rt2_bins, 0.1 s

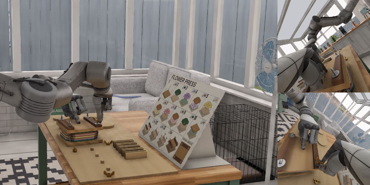R 710 -48 108, 4 7 -100, 43 90 8, 0, tips 17 41 133, 17 61 136, 7 48 68, -11 47 60. L 637 24 82, 24 -53 -81, -32 75 -58, 0, tips 23 -48 87, 18 -53 135, 6 -47 81, -10 -43 72. Base. Camera 273 -1629 526, 34 92 -19, 94 -34 3

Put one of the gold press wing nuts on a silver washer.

0 127 127 128 127 128 128 238 127 125 128 127 132 128 128 128 130 128 127 131 128 128 128 128 128 128 255 128 128 128 128 127 128 128 128 128 128 128 128 128 128 128
